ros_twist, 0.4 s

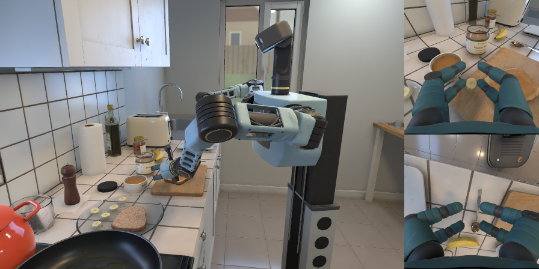R 282 -420 113, 0 0 -100, 0 100 0, 24, tips 19 -20 109, 19 20 109, -19 20 109, -19 -20 109. L 496 -89 83, 48 -78 -39, -85 -53 1, 19, tips 19 18 131, 19 -17 132, -19 -18 131, -19 18 131. Base. Camera 428 892 489, -10 -96 -25, -99 11 0

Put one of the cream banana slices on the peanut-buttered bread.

right_twist: {linear: {x: 0.000, y: 0.001, z: 0.001}, angular: {x: 0.00, y: 0.00, z: 0.00}}
right_gripper: {position: 0.024}
right_thumb: {thumb_x: 0.000, thumb_y: 0.000, thumb_z: 0.000}
right_index: {index_x: 0.000, index_y: 0.000, index_z: 0.000}
right_middle: {middle_x: 0.000, middle_y: 0.000, middle_z: 0.000}
right_ring: {ring_x: 0.000, ring_y: 0.000, ring_z: 0.000}
left_twist: {linear: {x: -0.059, y: -0.069, z: -0.045}, angular: {x: 0.03, y: -0.01, z: 0.30}}
left_gripper: {position: 0.019}
left_thumb: {thumb_x: 0.000, thumb_y: 0.000, thumb_z: 0.000}
left_index: {index_x: 0.000, index_y: 0.000, index_z: 0.000}
left_middle: {middle_x: 0.000, middle_y: 0.000, middle_z: 0.000}
left_ring: {ring_x: 0.000, ring_y: 0.000, ring_z: 0.000}
cmd_vel: {linear: {x: 0.000, y: 0.000}, angular: {z: 0.000}}
